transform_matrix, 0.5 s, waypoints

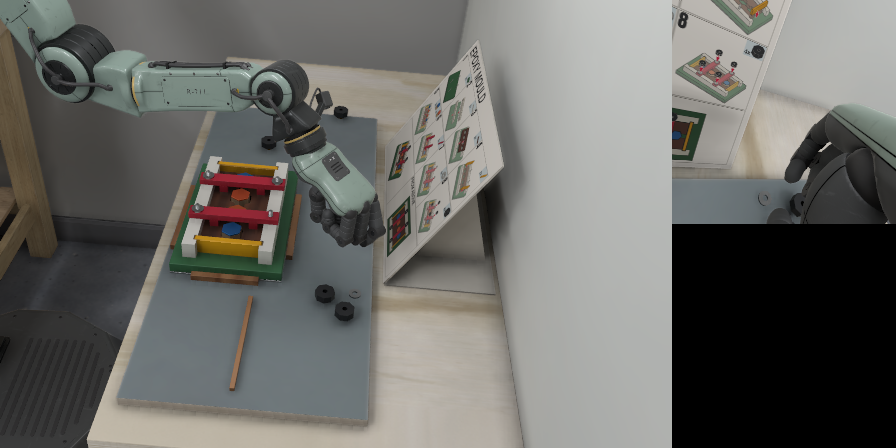R 741 -229 109, -1 1 -100, 80 -60 -1, 16, tips 22 31 129, 23 81 131, 8 52 89, -14 48 80. Base. Camera 681 -1146 892, 4 77 -64, 100 0 7
matrix: 0.605 0.796 -0.008 0.741 0.796 -0.605 0.009 -0.229 0.002 -0.011 -1.000 0.109; gripper: 0.016; thumb: 0.022 0.031 0.129; index: 0.023 0.081 0.131; middle: 0.008 0.052 0.089; ring: -0.014 0.048 0.080
base: 0.000 0.000 0.000

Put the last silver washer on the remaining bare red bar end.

matrix: 0.706 0.709 0.002 0.765 0.709 -0.706 0.000 -0.266 0.001 0.002 -1.000 0.077; gripper: 0.017; index: 0.023 0.081 0.130
